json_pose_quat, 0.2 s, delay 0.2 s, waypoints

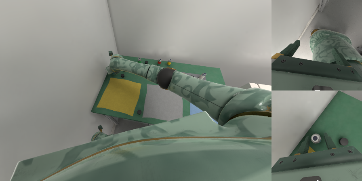R 632 42 809, 53 23 -82, 40 -92 0, 48. L 178 183 559, 0 1 -100, 0 -100 -1, 110. Base. Camera 131 -16 1351, 46 -12 -88, -24 -97 0
{"right": {"position": [0.632, 0.042, 0.809], "rotation": [0.061, -0.933, -0.196, -0.294], "gripper": 0.048}, "left": {"position": [0.178, 0.183, 0.559], "rotation": [0.003, -1.000, 0.001, 0.001], "gripper": 0.110}, "base": [0.000, 0.000, 0.000]}

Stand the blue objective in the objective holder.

{"right": {"rotation": [0.060, -0.934, -0.191, -0.296], "gripper": 0.040}, "left": {"rotation": [0.000, -1.000, 0.000, 0.000]}}
